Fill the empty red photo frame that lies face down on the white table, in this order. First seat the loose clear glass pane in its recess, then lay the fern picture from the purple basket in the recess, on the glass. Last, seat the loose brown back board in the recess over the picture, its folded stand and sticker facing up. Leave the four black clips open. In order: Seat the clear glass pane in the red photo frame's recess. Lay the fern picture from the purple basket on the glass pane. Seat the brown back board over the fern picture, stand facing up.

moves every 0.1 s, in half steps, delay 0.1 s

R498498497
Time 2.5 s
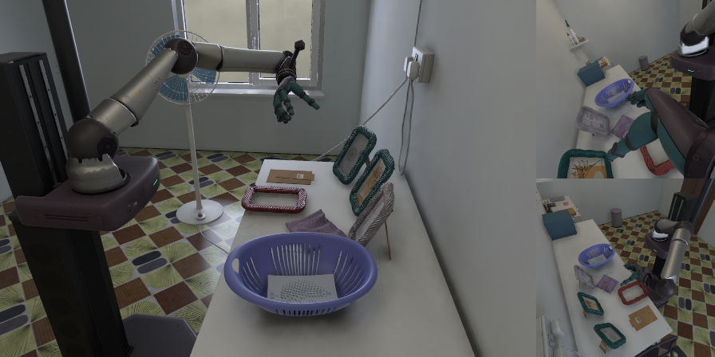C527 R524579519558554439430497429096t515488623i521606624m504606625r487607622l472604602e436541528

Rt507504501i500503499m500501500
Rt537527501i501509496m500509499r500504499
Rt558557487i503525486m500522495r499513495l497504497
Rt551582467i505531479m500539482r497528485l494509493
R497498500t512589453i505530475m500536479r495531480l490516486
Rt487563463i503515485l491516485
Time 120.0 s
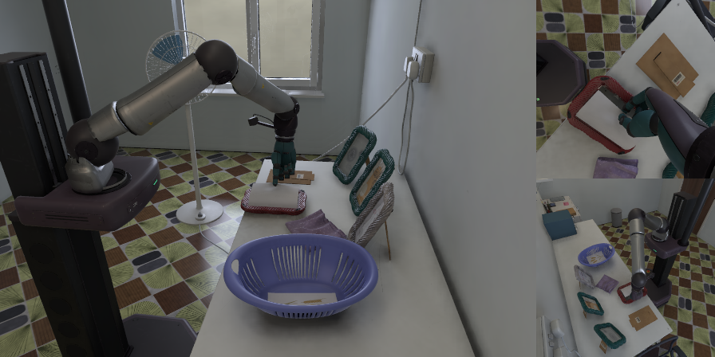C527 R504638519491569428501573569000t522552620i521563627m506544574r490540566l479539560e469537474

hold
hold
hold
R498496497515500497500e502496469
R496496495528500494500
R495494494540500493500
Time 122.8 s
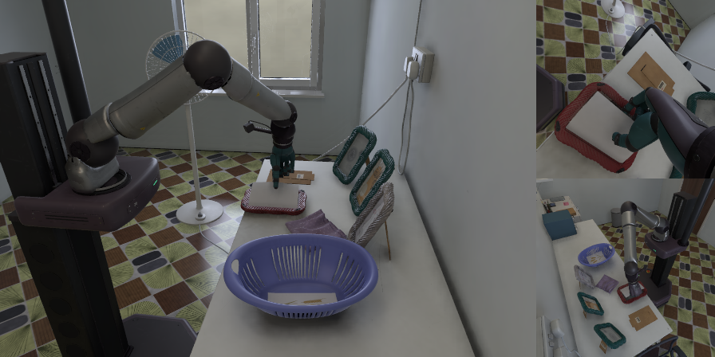C527 R504639519496591458503542591021t517515624i521560626m506544574r490540566l479539560e468534452

R506478555503500498500
R506458552506500498500
R505432541510500497500
R502414530512500499500
R504414522512500499500
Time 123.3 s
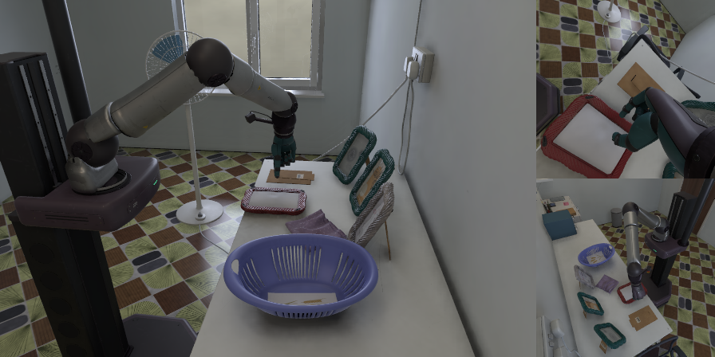C527 R506630529497592462504538592021t517515624i521560626m506544574r490540566l479539560e467533456

R502426516509500499500e487482485
R500452510507500500500
hold
hold
hold
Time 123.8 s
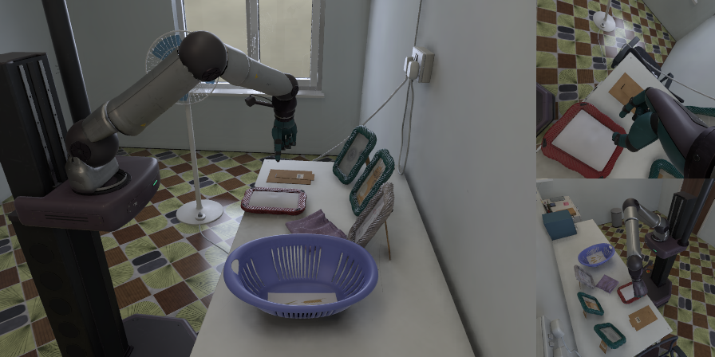C527 R506621532497594466504534594021t517515624i521560626m506544574r490540566l479539560e465530454

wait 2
Rt500497501i500506501
Rt499489502i499521503
Rt498480501i496535501
Rt498477498i495536497
Rt499483497i496525495
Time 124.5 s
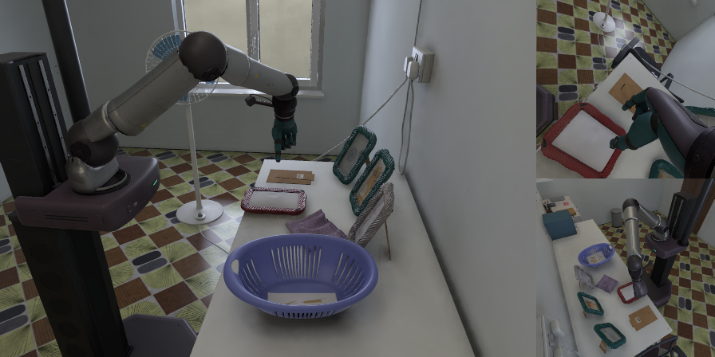C527 R506621532497594466504534594057t516496625i518593627m506544574r490540566l479539560e465530454

hold
Ri499507498
hold
R500500500502500499500t499505501i499494501
R505506516508502497500t500512501i500489501
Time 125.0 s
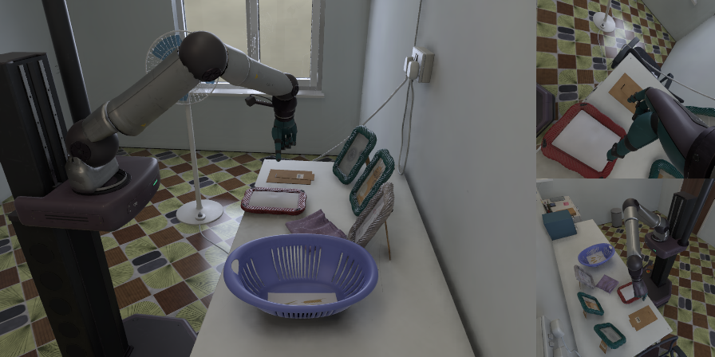C527 R506621532497594466504534594070t515489623i515604624m506544574r490540566l479539560e465530454

R513512535515504497500t500515500i500485498
R518518551522506496500t500513497i500488494
R521522559526508496500t500511491i501486484
R521526559526508496500t501513484i501490485
R520526557525508497500t501512494i500496501m500500499r500500499l500500499
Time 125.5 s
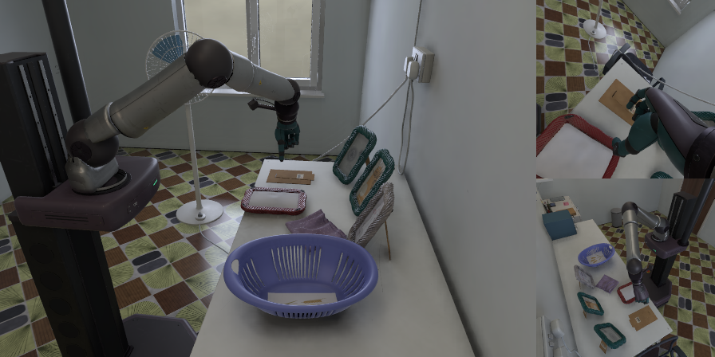C527 R510625542498598479508521597035t516511616i516579611m506544574r490540566l479539560e469535455

R520528555522506496500t499500497i499500497m499500500r499500500l500501500
R516528553520504497500t499500498i500499498m499500500l500501500
R516530550519504496500t499507495i501491492m500500498r500500498l500500499
R517530547518504497500t500501496i500500497m501500500r501500500l500499500
R515530544518506497500t500502501i500497499m501500500
